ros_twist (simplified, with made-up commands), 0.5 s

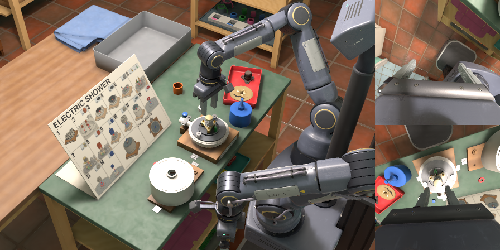R 419 -14 159, 0 0 -100, 19 98 0, 40. L 129 370 113, 0 0 -100, 42 -91 0, 110. Base. Camera -177 1031 1277, 39 -59 -71, -84 -55 0

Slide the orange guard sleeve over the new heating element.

right_twist: {linear: {x: 0.187, y: -0.125, z: 0.031}, angular: {x: 0.00, y: 0.00, z: -1.59}}
right_gripper: {position: 0.054}
left_twist: {linear: {x: 0.000, y: 0.000, z: 0.000}, angular: {x: 0.00, y: 0.00, z: 0.00}}
left_gripper: {position: 0.110}
cmd_vel: {linear: {x: 0.000, y: 0.000}, angular: {z: 0.000}}
